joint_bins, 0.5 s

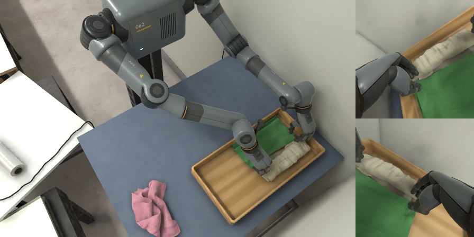R joints 68 1 -78 40 49 -43 66, 689 136 859, -10 20 -97, 99 9 -8, 21, tips 17 28 124, 25 66 125, 6 66 125, -14 66 121. L joints 29 25 -4 69 28 -64 9, 679 349 856, -8 -11 -99, -99 -6 9, 22, tips 17 -28 123, 25 -66 125, 6 -66 124, -14 -67 121. Torso joints 715. Base. Camera 863 -362 1938, -43 26 -87, 54 84 -1

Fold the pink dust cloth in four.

125 154 129 181 88 108 165 62 128 127 128 128 129 128 128 129 128 128 129 128 114 128 132 163 116 127 137 62 128 128 128 128 128 128 128 127 128 128 127 128 128 128 128 128
